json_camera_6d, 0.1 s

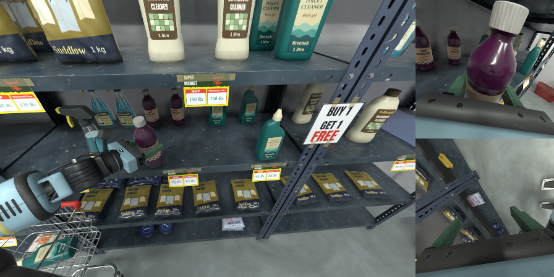R 358 539 482, -11 33 94, -24 91 -35, 110. L -192 15 543, 62 -38 69, 78 42 -46, 66. Base. Head 10 39. Camera 1372, 0 -78 -63
{"right": {"position": [0.358, 0.539, 0.482], "rotation": [0.964, 0.265, 0.019, -0.242, 0.905, -0.349], "gripper": 0.110}, "left": {"position": [-0.192, 0.015, 0.543], "rotation": [0.120, -0.825, -0.553, 0.779, 0.423, -0.463], "gripper": 0.066}, "base": [0.000, 0.000, 0.000], "head": [0.175, 0.681]}

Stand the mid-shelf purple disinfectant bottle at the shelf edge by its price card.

{"right": {"position": [0.358, 0.539, 0.482], "rotation": [0.964, 0.266, 0.020, -0.242, 0.905, -0.349], "gripper": 0.110}, "left": {"position": [-0.166, 0.009, 0.558], "rotation": [0.129, -0.821, -0.556, 0.706, 0.470, -0.530], "gripper": 0.047}, "base": [0.000, 0.000, 0.000], "head": [0.176, 0.681]}
